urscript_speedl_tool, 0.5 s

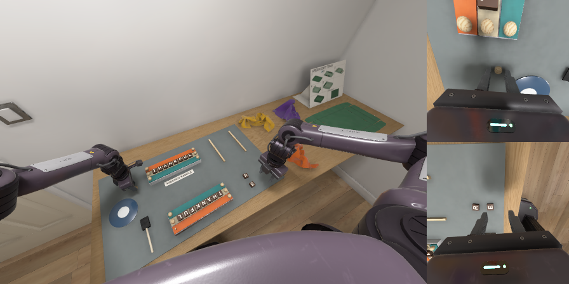R 248 630 321, 0 100 0, 55 0 -83, 47. L -414 735 315, 0 100 0, 50 0 -87, 30. Base. Head -14 50. Camera 1577, 0 77 64, 100 0 0

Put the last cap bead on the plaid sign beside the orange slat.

speedl(in_tool([0.000, -0.001, 0.000, 0.00, 0.00, 0.00]), a=5) # right
rq_move(147) # right
speedl(in_tool([0.000, 0.001, 0.033, 0.00, 0.00, 0.00]), a=5) # left
rq_move(185) # left
set_base([0.000, 0.000, 0.000])
set_head([0.00, 0.00])
